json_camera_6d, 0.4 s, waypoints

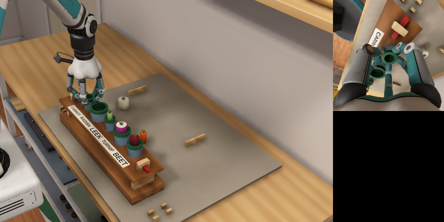R -257 -47 1324, -5 81 58, 96 -12 24, 36, tips 0 -23 148, 26 -7 147, 16 23 147, -16 22 147, -24 -8 147. Base. Camera 1729, 4 -82 -58
{"arm": {"position": [-0.257, -0.047, 1.324], "rotation": [-0.269, -0.572, 0.775, 0.962, -0.122, 0.244], "gripper": 0.036, "thumb": [0.000, -0.023, 0.148], "index": [0.026, -0.007, 0.147], "middle": [0.016, 0.023, 0.147], "ring": [-0.016, 0.022, 0.147], "little": [-0.024, -0.008, 0.147]}, "base": [0.000, 0.000, 0.000]}

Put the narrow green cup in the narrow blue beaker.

{"arm": {"position": [-0.257, -0.045, 1.325], "rotation": [-0.269, -0.572, 0.775, 0.962, -0.121, 0.245], "gripper": 0.046, "thumb": [0.000, -0.031, 0.147], "index": [0.032, -0.010, 0.146], "middle": [0.021, 0.028, 0.147], "ring": [-0.020, 0.027, 0.147], "little": [-0.031, -0.010, 0.146]}, "base": [0.000, 0.000, 0.000]}
